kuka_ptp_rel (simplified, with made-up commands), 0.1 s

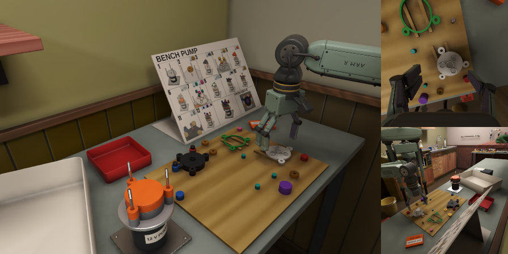R joints 65 94 -83 106 -84 95 -142, 703 -98 850, 0 0 -100, 6 -100 0, 99. Torso joints 609. Base. Camera 200 349 1237, 83 -31 -47, -36 -93 -2

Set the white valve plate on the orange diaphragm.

PTP_REL {A1 0.17, A2 -0.32, A3 -0.35, A4 -0.64, A5 -0.25, A6 -0.19, A7 -1.07}
